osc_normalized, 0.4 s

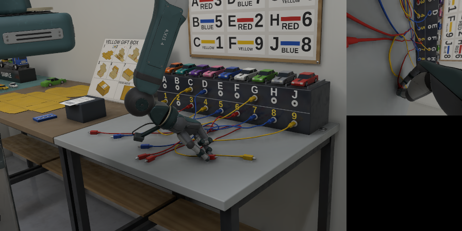R 446 -96 14, 32 -56 -76, 87 49 1, 1, tips 14 36 125, 16 58 126, 7 45 65. Base. Camera -28 -909 407, 41 87 -28, 89 -44 -7

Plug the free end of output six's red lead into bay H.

[0.083, 0.024, 0.265, -0.002, -0.001, 0.038, 1.00, 0.006, 0.056, -0.024, 0.007, -0.057, -0.025, 0.000, -0.001, -0.006, 0.000, 0.000, 0.000]
